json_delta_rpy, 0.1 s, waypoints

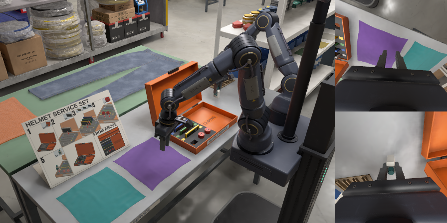R 503 -219 73, 10 -1 -99, 14 99 0, 21. L 300 483 181, 10 3 -99, -24 97 0, 25. Base. Camera -356 1205 976, 56 -63 -54, -75 -66 0

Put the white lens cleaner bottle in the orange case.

{"right": {"position": {"x": -20.6, "y": 57.2, "z": 46.4}, "rotation": {"roll": -0.1, "pitch": 0.1, "yaw": 12.1}, "grip": 0.00}, "left": {"position": {"x": -0.2, "y": 0.7, "z": -0.4}, "rotation": {"roll": 0.0, "pitch": 0.1, "yaw": -0.8}}, "base": {"forward": 0.1, "left": 0.5, "turn_left": 0.0}}
